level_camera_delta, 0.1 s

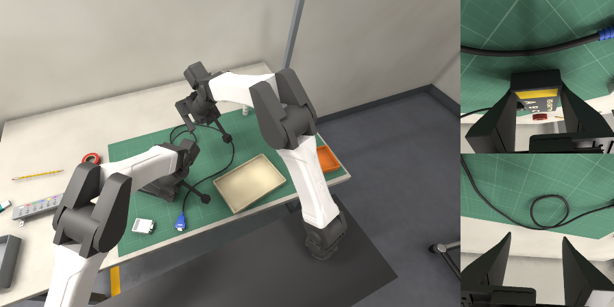R -110 633 549, -41 85 34, -77 -12 -63, 73. L -208 737 352, -53 83 18, -33 -1 -94, 60. Camera 1495, 0 82 57, 100 0 0

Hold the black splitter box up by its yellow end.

R500500500 L500503500501500501515
